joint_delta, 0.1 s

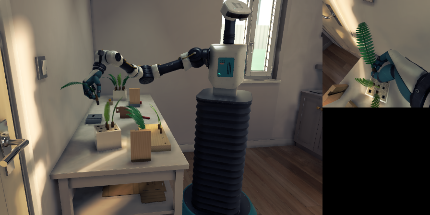R joints 31 65 84 65 -78 54, 514 -573 1044, 25 51 -83, 67 -70 -23, 8, tips 16 34 124, 25 56 126, 7 57 125, -10 43 56, -22 42 51. Torso joints 330. Base. Camera 1390 91 1269, -91 -33 -26, -35 94 1

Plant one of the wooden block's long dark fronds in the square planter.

R453511380658629316492t502515495i497491497m499494497r500499500l500500500 B500500500
